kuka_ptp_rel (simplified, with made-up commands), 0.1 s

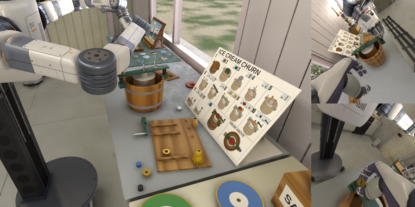R joints 81 29 -78 98 116 -81 -64, 433 -18 968, 0 -1 -100, -66 75 -1, 20, tips 18 29 124, 24 66 125, 6 63 125, -10 40 65, -21 39 59. L joints 102 70 -97 112 110 -58 -25, 489 240 1011, 0 0 -100, -45 89 0, 35, tips 15 -22 125, 24 -72 126, 6 -71 125, -10 -40 66, -21 -39 60. Torso joints 668. Base. Camera 431 -895 1341, 15 83 -53, 98 -18 0

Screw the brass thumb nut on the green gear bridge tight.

R: PTP_REL {A1 0.36, A2 3.02, A3 -1.01, A4 4.63, A5 -4.54, A6 6.65, A7 11.93}
R: GRIP(4.0)
R: SET_thumb({thumb_x 0.4, thumb_y 3.1, thumb_z -2.7})
R: SET_index({index_x -0.1, index_y -2.6, index_z -1.4})
R: SET_middle({middle_x 0.6, middle_y -1.9, middle_z -0.9})
L: PTP_REL {A1 -0.14, A2 0.09, A3 -0.04, A4 -0.08, A5 0.06, A6 0.10, A7 -0.24}
L: GRIP(34.5)
